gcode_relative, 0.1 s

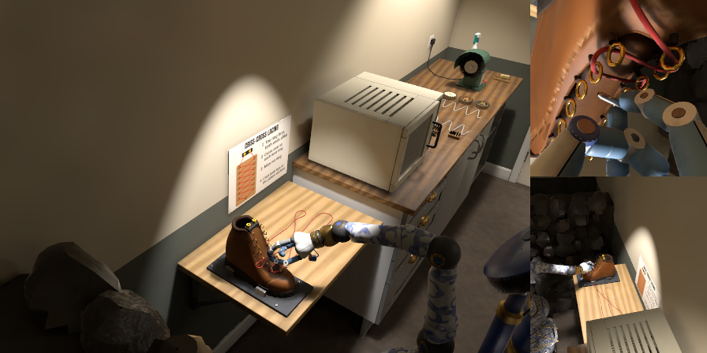R 631 43 948, 78 43 -46, -33 90 28, 14, tips 0 27 99, 9 4 147, -7 3 147. Base. Camera 121 1125 2038, 38 -75 -54, -87 -48 5

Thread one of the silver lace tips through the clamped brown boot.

G91 G1 X-0.1 Y-1.6 Z0.3 A-0.5 B0.1 C-0.3 S0.0
